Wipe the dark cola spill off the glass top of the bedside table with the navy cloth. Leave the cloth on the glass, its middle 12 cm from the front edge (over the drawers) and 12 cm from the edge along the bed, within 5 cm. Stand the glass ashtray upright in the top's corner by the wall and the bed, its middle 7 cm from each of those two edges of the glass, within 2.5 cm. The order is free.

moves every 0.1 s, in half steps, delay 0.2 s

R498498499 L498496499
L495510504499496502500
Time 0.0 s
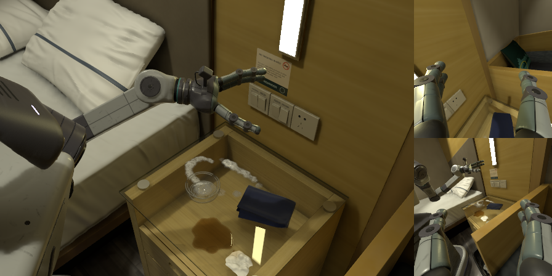C542 R547648289483507598597518516126t500425646i512574647m488574647e470671201 L525627424599507487485532406126t500575645i512426647m488426647e384665416

L491530513497492505500
L483554522492486509500
L480572530488482514500
L475584531487478516500
L471590529487478516500
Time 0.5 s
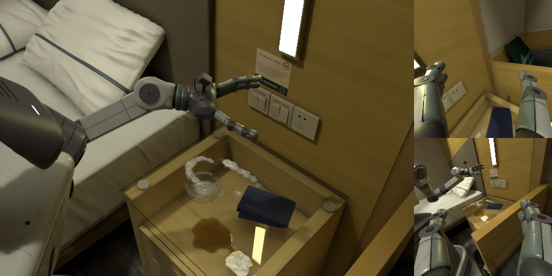C542 R547648289483507598597518516126t500425646i512574647m488574647e470671201 L523638428599513495492526404126t500575645i512426647m488426647e380665411

L465592524487478516500
L460590521487478516500
L456590516487476516500
L452588511487476516500
L448586506486478517500
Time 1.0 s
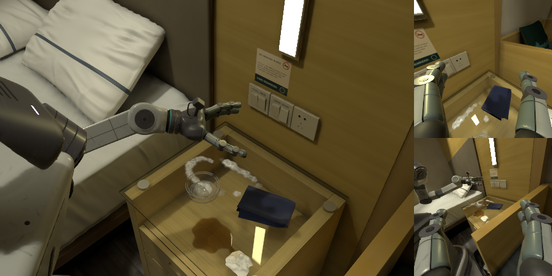C542 R547648289483507598597518516126t500425646i512574647m488574647e470671201 L514662435596526512509515401126t500575645i512426647m488426647e370663399

L445584504486478517500
L441582502488478518500
L437580497488476518500
L437578494486476517500e492506415
L437580494486476514500e496504416
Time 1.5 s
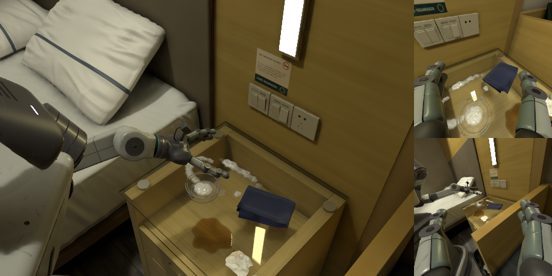C542 R547648289483507598597518516126t500425646i512574647m488574647e470671201 L500685436586542527527506404126t500575645i512426647m488426647e363661381

R498496499 L438578495487478516500e501502426
L441574499487480516500e505504434
L451562498489484512500
L465544498492488509500
L478526500496492507500
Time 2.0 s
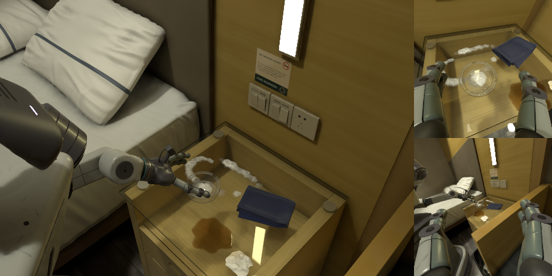C542 R547648289483507598597518516126t500425646i512574647m488574647e470671201 L486703436575555537543501410126t500575645i512426647m488426647e363661365

L490510501
hold
hold
hold
hold
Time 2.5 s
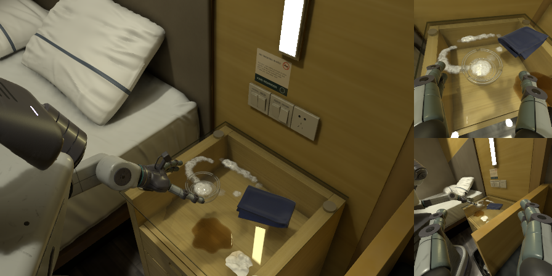C542 R547648289483507598597518516126t500425646i512574647m488574647e470671201 L482708435571559538548500412126t500575645i512426647m488426647e363661360

hold
L497496501
hold
hold
L501500503t500499500i500501500m500501500
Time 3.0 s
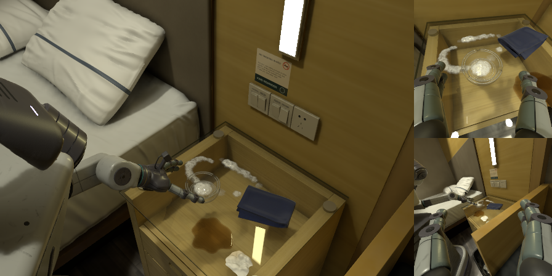C542 R547648289483507598597518516126t500425646i512574647m488574647e470671201 L482708435571559538548500412126t500575645i512426647m488426647e363662360

L512514511t500497500
L526532519t500493503i500506502m500506502
L532540521t500498500i500502500m500502500
L528536519t500495501i500504501m500504501
L522530514t500487503i500510503m500510503
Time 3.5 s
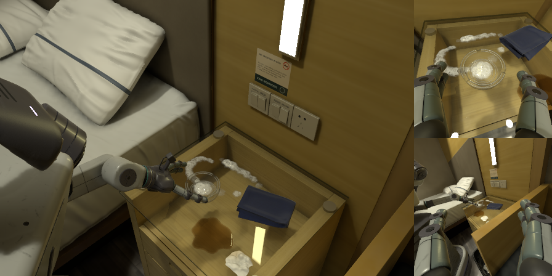C542 R547648289483507598597518516126t500425646i512574647m488574647e470671201 L486713438571559538547500412125t500571647i512429647m488429647e366665362

L517526511t500501500i500499500m500499500
L508518506t500495501i500505501m500505501
Lt500507497i500496498m500496498
Lt500499500i500500499m500500499
Lt500506498i500496498m500496498
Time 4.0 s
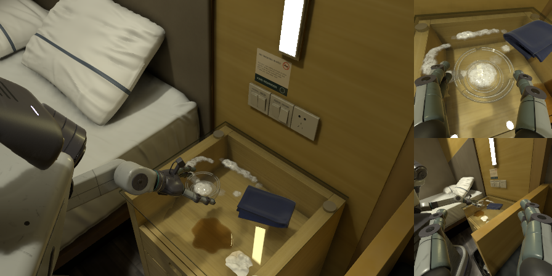C542 R547648289483507598597518516126t500425646i512574647m488574647e470671201 L491720441571559538547500412113t500564648i512435649m488435649e371671367

Lt500499499i500499499m500499499
Lt500493498i500505499m500505499
Lt500488499i500511500m500511500
Lt500490499i500511499m500511499
Lt500498500i500511499m500511499
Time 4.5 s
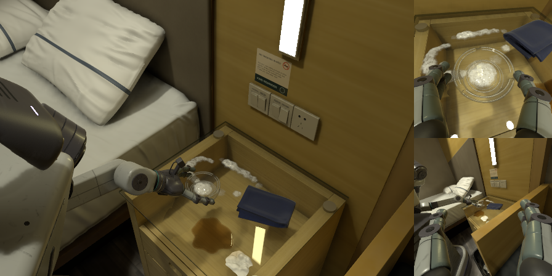C542 R547648289483507598597518516126t500425646i512574647m488574647e470671201 L491719441571559538547500412106t500561646i512438647m488438647e371670367

Lt500506500i500499500m500505500
Lt500500501i500502501m500500501
Lt500491502i500504501m500501501
Lt500486502i500513501m500510501
Lt500487501
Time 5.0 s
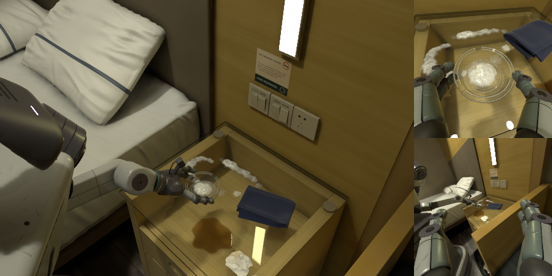C542 R547648289483507598597518516126t500425646i512574647m488574647e470671201 L490719441571559538548500412102t500562646i512442647m488444647e371670367

Lt500488500i500513500m500511500
hold
Li500512501
Lt500487501i500511501
hold
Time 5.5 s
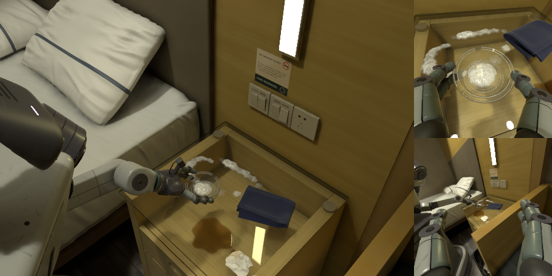C542 R547648289483507598597518516126t500425646i512574647m488574647e470671201 L491720441571559538548500412098t500560645i512444646m488446647e371671367

hold
L500494500
L498476499
L498456499
L497450501
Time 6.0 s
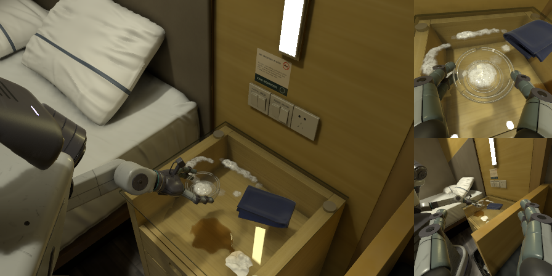C542 R547648289483507598597518516126t500425646i512574647m488574647e470671201 L491719441571559538548500412098t500560645i512444647m488446647e371671367

L497454501e503502495
L498470499e505504496
Le504504498
hold
hold
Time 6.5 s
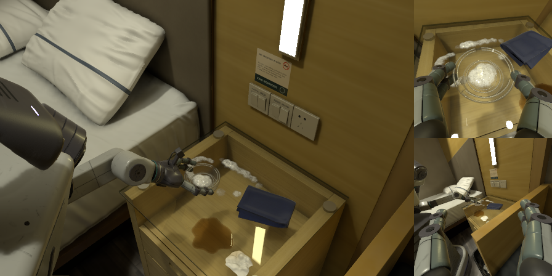C542 R547648289483507598597518516126t500425646i512574647m488574647e470671201 L490710441571559538548500412098t500560645i512444647m488446647e371670365

L505492525500498500500
L516488552500494500500
L526486577501490498500
L531486595501486498500e565548550
L534488604500484500500e574548559
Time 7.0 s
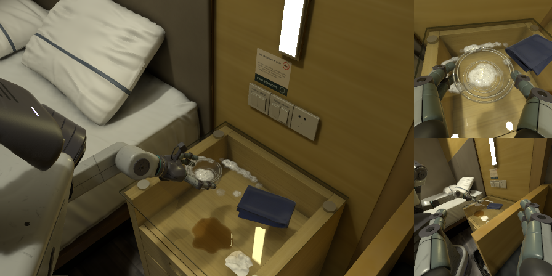C542 R547648289483507598597518516126t500425646i512574647m488574647e470671201 L494709450570559541551500414098t500560645i512444647m488446647e376675371

L534490607500484500500e576542563
L534496607500484500500e574532566
L533498606500484500500e575526564
L532500603500484500500e576520563
L532502603502484501500e574514562
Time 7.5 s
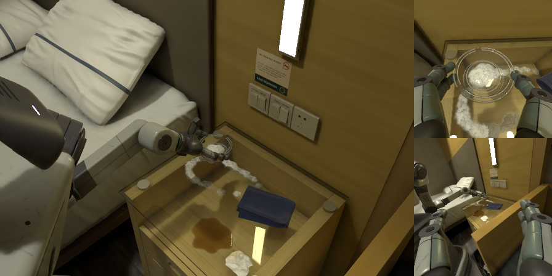C542 R547648289483507598597518516126t500425646i512574647m488574647e470671201 L503708478564559550562499421098t500560645i512444647m488446647e394684388

L530512592503486499500e567508554
L524524576503490499500e556502542
L516536549500494500500
L507536526
L500532507
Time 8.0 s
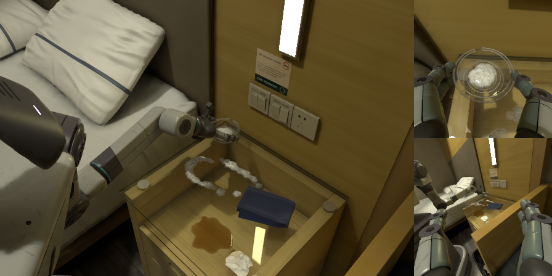C542 R547648289483507598597518516126t500425646i512574647m488574647e470671201 L510713499558559556569500428098t500560645i512444647m488446647e407686399

L498520499
L499510497
hold
hold
Lt500490502i500508501m500507501
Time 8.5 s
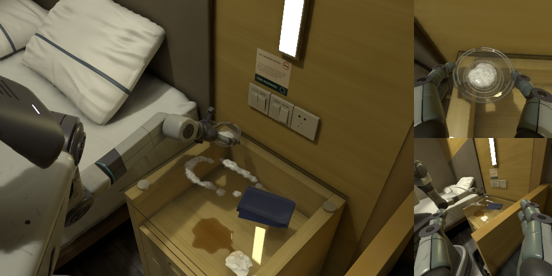C542 R547648289483507598597518516126t500425646i512574647m488574647e470671201 L511720501558559556570500428098t500560645i512444647m488446647e409685401

Lt500497500i500503500m500502500
Lt500501500i500499500m500499500
Lt500501500i500499500m500499500
Lt500502500i500498500m500498500
Lt500502500i500498500m500498500
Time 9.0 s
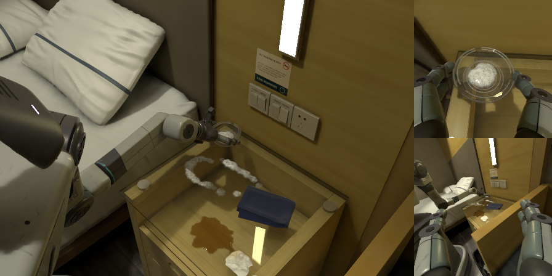C542 R547648289483507598597518516126t500425646i512574647m488574647e470671201 L511720501558559556570500428101t500561645i512443646m488445647e409685401

Lt500505500i500495500m500493500
Lt500508500i500490500m500489500
Lt500506500
Lt500502500i500495500
Lm500498500
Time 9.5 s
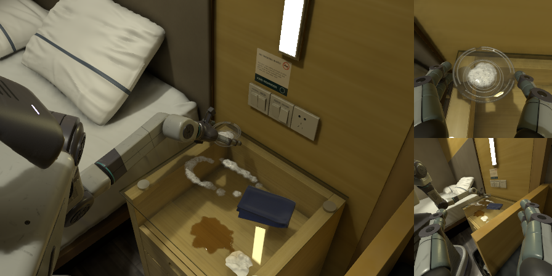C542 R547648289483507598597518516126t500425646i512574647m488574647e470671201 L510720501558559556570500428119t500569645i512433647m488434647e409685401

hold
hold
hold
hold
hold
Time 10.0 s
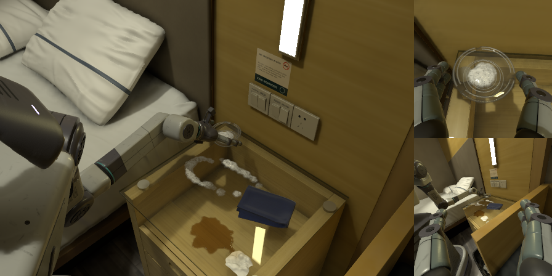C542 R547648289483507598597518516126t500425646i512574647m488574647e470671201 L510720501558559556570500428120t500569645i512432647m488432647e409685401

hold
hold
hold
L487474487t500493500i500506500m500506500
L477450473t500488500i500511500m500511500
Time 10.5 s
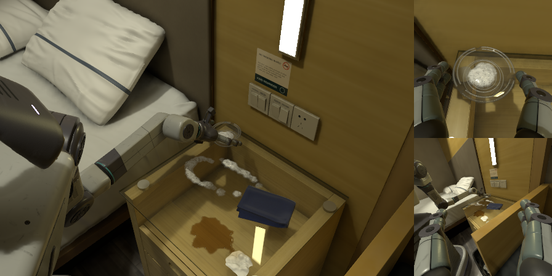C542 R547648289483507598597518516126t500425646i512574647m488574647e470671201 L510720501558559556570500428120t500569645i512432647m488432647e409685401

L474432449503504499500t500495501i500502500m500501500e469502467
L482430430503508499500t500491502i500506502m500506502e465502462
L499446411502514501500t500502500i500504500m500504500e466502461
L518466397503518502500t500501499i500503499m500503499
L531482388504522501500t500500499i500502499m500501499
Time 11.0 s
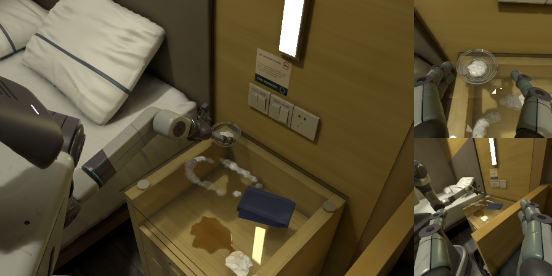C542 R547648289483507598597518516126t500425646i512574647m488574647e470671201 L506706487561558554566501425100t500558647i512441648m488441648e401685393

L534486388504522501500i500499500m500499500e480500465
L534488391506522502500t500490501i500508501m500508501e485500468
L535488389506524502500t500499500i500501500m500502500e488500471
L535488389503524502500t500496500i500504500m500503500e488500475
L534488391503522502500t500503499i500498499m500498499e493500478
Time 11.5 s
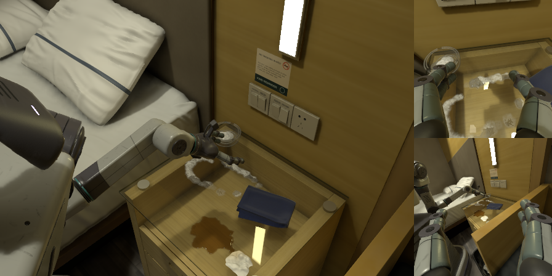C542 R547648289483507598597518516126t500425646i512574647m488574647e470671201 L514703461568557546553506415092t500555646i512446647m488445647e396685385

L533488392504522501500e494500479
L533488392504524501500e498502482
L533488397503522502500e503504485
L530488405503520502500i500499500e506504487
L524490425503516499500
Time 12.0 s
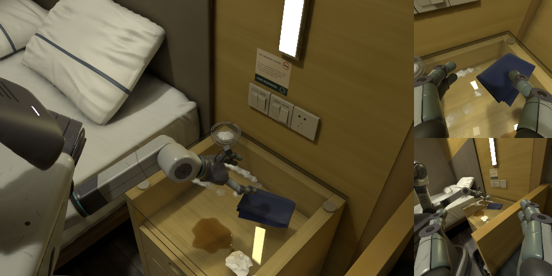C542 R547648289483507598597518516126t500425646i512574647m488574647e470671201 L524701430575557533533510406096t500557645i512445646m488444646e393685378

L514494450502510501500
L507496476500506500500
hold
hold
hold
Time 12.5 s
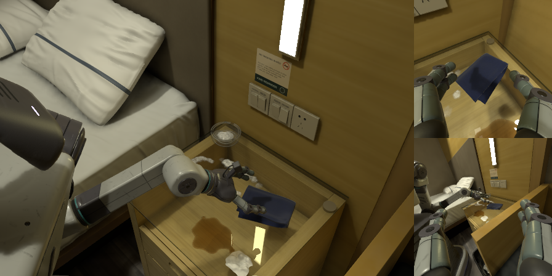C542 R547648289483507598597518516126t500425646i512574647m488574647e470671201 L528699418578557527525512404096t500557645i512444646m488444646e393686376

hold
hold
hold
hold
L511510502t500494500i500506500m500506500
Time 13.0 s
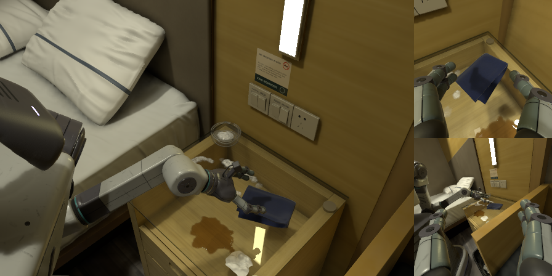C542 R547648289483507598597518516126t500425646i512574647m488574647e470671201 L528699418578557527525512404096t500557645i512444646m488444646e393685376

L521520504t500488500i500512500m500512500
L527524506502500501500i500512500m500513500
L527522506t500492500i500512500m500512500
L526522505t500496500i500505500m500505500
L526524505t500496500i500505500m500505500
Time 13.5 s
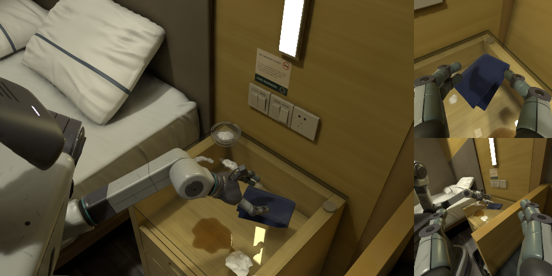C542 R547648289483507598597518516126t500425646i512574647m488574647e470671201 L533704420578557527525513404072t500546645i512457646m488457646e398687378

L526524505t500494500i500504500e532510499
L527524506t500502500m500504500
L526524505t500499500m500502500
L521526504t500499500
L517528504t500497500
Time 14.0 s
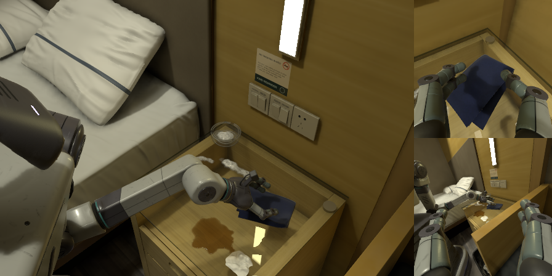C542 R547648289483507598597518516126t500425646i512574647m488574647e470671201 L540711421577557527525513404063t500543645i512462646m488463646e404689379

L512530501t500499500
L504528501t500499500i500501500m500501500
L500526500t500498500i500500501m500500501
L499516502i500500501m500499500
L497508501502500501500i500499500m500499500
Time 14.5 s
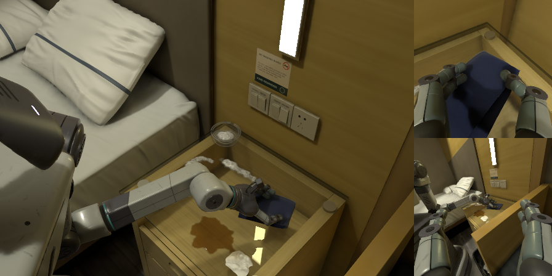C542 R547648289483507598597518516126t500425646i512574647m488574647e470671201 L543719421578557527525513404061t500540645i512463647m488463646e406690379

L497504501i500500499
Lt500499500
L494502501t500501500i500498500m500498500
L473502497499506502500t500502500m500497500
L445502492499514502500e442478533
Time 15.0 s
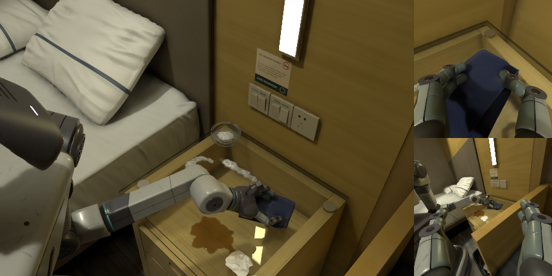C542 R547648289483507598597518516126t500425646i512574647m488574647e470671201 L543720421578557528525513404060t500539645i512462646m488462646e406690379

L420502487499522504500t500502500e414458553
L409502485499524504500t500502500m500498500e403442563
L407502481499524504500e405434559
L415504477498520503500e417436546
L430502472498514503500t500503501e437448526
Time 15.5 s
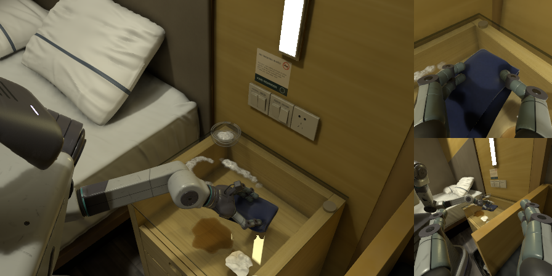C542 R547647289483507598597517516126t500425646i512574647m488574647e470671201 L527720418580558516510513401063t500540645i512461647m488460646e391682389

L445502471501508503500m500500501e453460509
L452502468501504503500e461470493
L456502466501504503500e466474482
L457502464t500503500
L456502461
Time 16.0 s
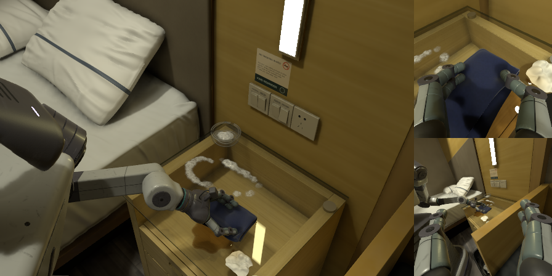C542 R547648289483507598597518516126t500425646i512574647m488574647e470671201 L512720411580560509501513401063t500540646i512461647m488460647e374669394

L457504464501500503500m500501500
L456502466499500504500
L448502480
L442502497
L442502522499500502500m500500499
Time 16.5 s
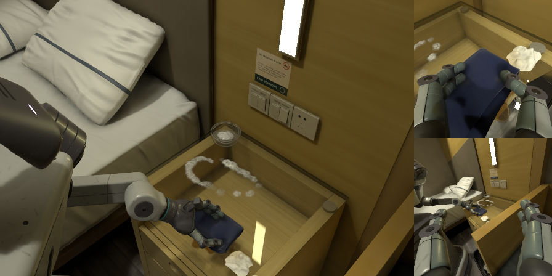C542 R547648289483507598597518516126t500425646i512574647m488574647e470671202 L502720403579561508500513401063t500540646i512461647m488460647e366663387

L446502538t500502499
L446502548
L447502551
L448502549502500501500t500499500
L446502541m500498501
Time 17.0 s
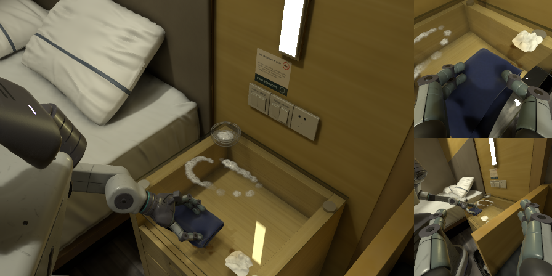C542 R547648289483507598597518516126t500425646i512574647m488574647e470671202 L488720411578562508500512401065t500543645i512461647m488462646e357642401

L445502518t500498501m500497501
L448502492
L466502468
L488502453
L514502450
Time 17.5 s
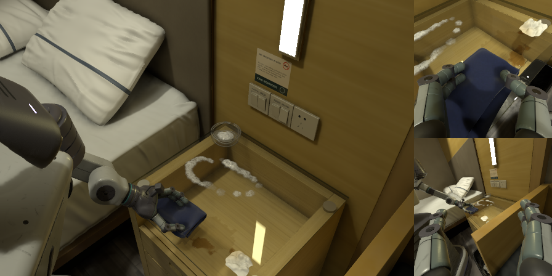C542 R547648289483507598597518516126t500425646i512574647m488574647e470671202 L477720415578562508500512401063t500539645i512461647m488460647e357626412

L530500451t500503500
L540500454t500504500m500501500
L542502456m500502500
L540502457t500504501
L540502457t500504501m500502500
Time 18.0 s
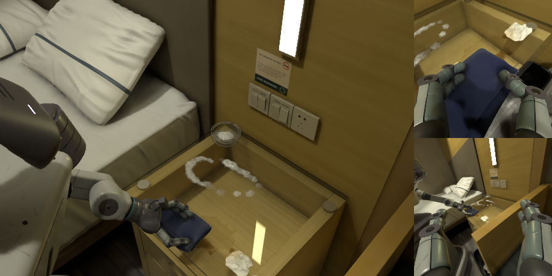C542 R547648289483507598597518516126t500425646i512574647m488574647e470671202 L483720402578562509501513401062t500539645i512461647m488459647e353642390

L542502463m500502500
L543502471t500505500m500502500
L545502494m500502500
L545502515
L542502530500500500500
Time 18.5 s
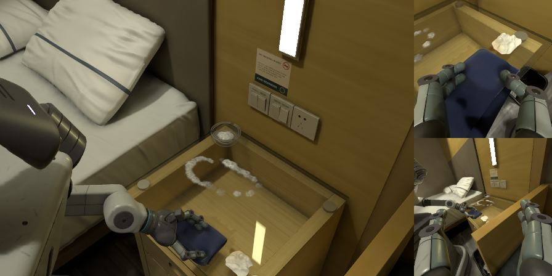C542 R547648288483507598597518516126t500425646i512574647m488574647e470671202 L493720394578562508501513401063t500541646i512461647m488460647e357654377

L538502537
L536502540501500498500t500500501
L529502546t500499500m500498500e531530530
L511502555t500498500m500497500e517512535
L494504563500496500500t500499500i500501500m500501500e504494541
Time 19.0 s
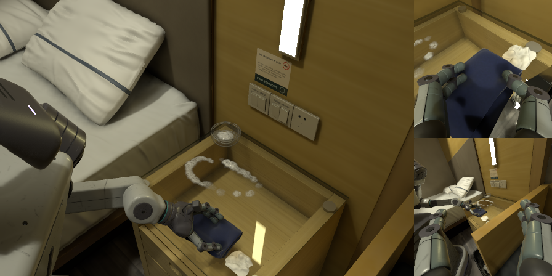C542 R547648289483507598597518516126t500425646i512574647m488574647e470671202 L504720403579561508500512401065t500544646i512461647m488463646e367665383

L475502567500494500500e491478542
L463502567500492500500
L448504567502488501500t500499500i500501500
L438502567502486501500
L426502568502482501500
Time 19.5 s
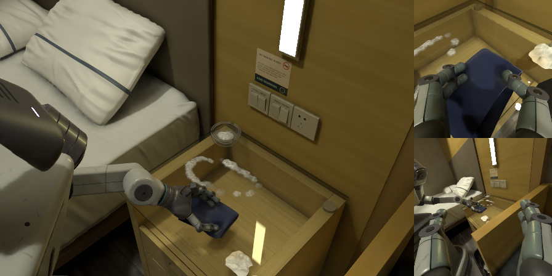C542 R547648289483507598597518516126t500425646i512574647m488574647e470671201 L498720419578561512506512401064t500544646i512461647m488465646e364659392

R497498501 L421502568502480501500
L421502565500478500500i500501500
L423502562500480500500
L438502550502484501500
L453502538502488501500
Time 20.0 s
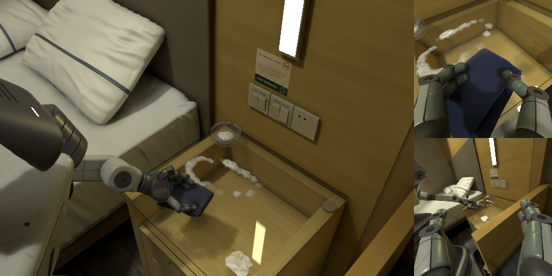C542 R547648289483507598597518516126t500425646i512574647m488574647e470671201 L480720436575561525522512403063t500543646i512462647m488465646e355644394

L473502523
hold
hold
L494502501502498501500
hold
